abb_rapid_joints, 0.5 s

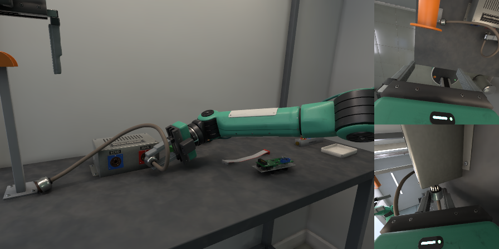R joints 56 15 -64 50 127 -62 0, 711 28 44, -7 93 -36, 3 -36 -93, 30. L joints 98 52 -87 99 96 -98 48, 596 296 286, 0 0 -100, 0 -100 0, 110. Torso joints 695. Camera 149 242 290, 85 -48 -24, -49 -87 2
T_ROB_R: MoveAbsJ [56.2,15.2,-64.5,50.3,126.9,-61.7,-0.5], vmax, fine, tool0;
T_ROB_R: g_MoveTo 30.2;
T_ROB_L: MoveAbsJ [98.2,51.9,-87.5,99.1,96.4,-97.9,47.8], vmax, fine, tool0;
T_ROB_L: g_MoveTo 110.0;
Set_torso [695.2];

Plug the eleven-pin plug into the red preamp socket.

T_ROB_R: MoveAbsJ [54.7,15.5,-62.9,51.2,127.5,-59.1,-0.7], vmax, fine, tool0;
T_ROB_R: g_MoveTo 0.3;
